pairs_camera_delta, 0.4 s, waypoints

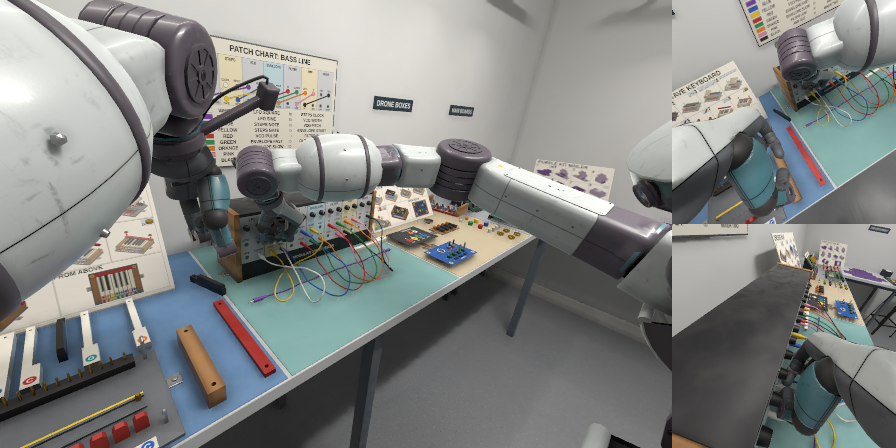R -167 51 803, -39 78 50, 76 -4 65, 0, tips 23 47 133, 27 69 136, 9 56 78. L -164 43 435, 20 94 29, 56 13 -82, 8, tips 24 -38 133, 26 -78 135, 9 -54 93. Base. Camera 450, 7 -93 -36

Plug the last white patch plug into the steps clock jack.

R: position x=-8 y=-4 z=+10 rotation rx=+0.0 ry=+0.0 rz=+0.2 thumb thumb_x=+6 thumb_y=+26 thumb_z=-18 index index_x=+6 index_y=-27 index_z=-20 middle middle_x=+0 middle_y=+0 middle_z=+0 | L: position x=-1 y=+0 z=+1 rotation rx=-0.1 ry=+0.0 rz=+0.0 grip=-1 thumb thumb_x=+0 thumb_y=+0 thumb_z=+0 index index_x=+0 index_y=-1 index_z=+0 middle middle_x=+0 middle_y=+0 middle_z=+0 | base forward=+0 left=+0 turn_left=+0.0
